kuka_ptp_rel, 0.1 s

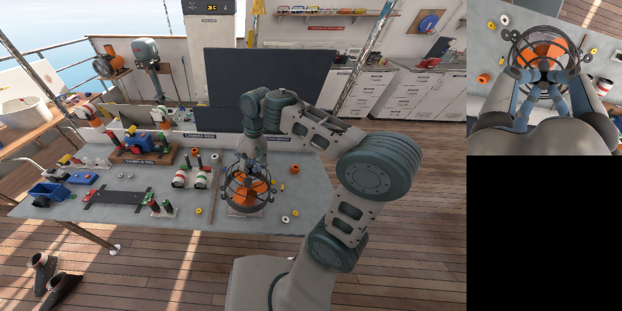R joints 29 -79 4 92 -1 84 -15, 426 178 278, 0 0 -100, 42 91 0, 26, tips 0 -22 157, 21 0 158, 0 23 158, -20 0 156. Torso joints 582. Base. Head 9 45. Camera 20 176 737, 70 11 -71, 16 -99 0

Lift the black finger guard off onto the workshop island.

PTP_REL {A1 -0.07, A2 0.05, A3 -0.02, A4 -0.13, A5 -0.02, A6 0.14, A7 0.04}
GRIP(10.7)
